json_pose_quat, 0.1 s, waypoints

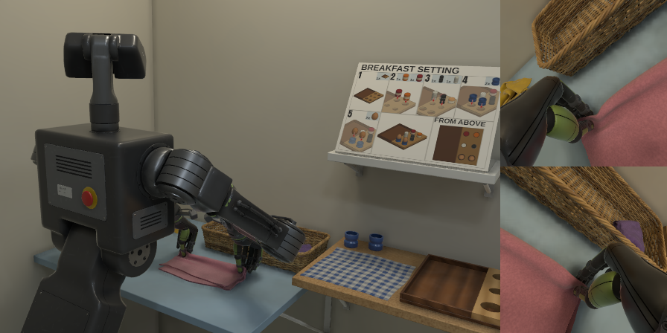R 505 -58 29, -9 1 -100, 100 2 -9, 2, tips 15 34 125, 22 51 126, 7 52 126, -12 47 121, -27 49 109. L 502 175 25, -10 0 -100, -100 -1 10, 2, tips 14 -33 125, 22 -50 126, 3 -50 127, -12 -47 122, -28 -49 109. Base. Camera -708 -872 707, 81 53 -23, 55 -83 2
{"right": {"position": [0.505, -0.058, 0.029], "rotation": [0.034, -0.700, -0.713, 0.027], "gripper": 0.002, "thumb": [0.015, 0.034, 0.125], "index": [0.022, 0.051, 0.126], "middle": [0.007, 0.052, 0.126], "ring": [-0.012, 0.047, 0.121], "little": [-0.027, 0.049, 0.109]}, "left": {"position": [0.502, 0.175, 0.025], "rotation": [0.035, 0.711, -0.701, -0.034], "gripper": 0.002, "thumb": [0.014, -0.033, 0.125], "index": [0.022, -0.050, 0.126], "middle": [0.003, -0.050, 0.127], "ring": [-0.012, -0.047, 0.122], "little": [-0.028, -0.049, 0.109]}, "base": [0.000, 0.000, 0.000]}

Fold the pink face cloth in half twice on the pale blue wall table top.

{"right": {"position": [0.506, -0.058, 0.028], "rotation": [0.039, -0.700, -0.712, 0.030], "gripper": 0.000, "thumb": [0.019, 0.069, 0.109], "index": [0.019, 0.029, 0.116], "middle": [0.005, 0.040, 0.120], "ring": [-0.012, 0.048, 0.121]}, "left": {"position": [0.501, 0.174, 0.024], "rotation": [0.037, 0.711, -0.701, -0.038], "gripper": 0.000, "thumb": [0.020, -0.071, 0.107], "index": [0.019, -0.029, 0.115], "middle": [0.005, -0.038, 0.120]}}
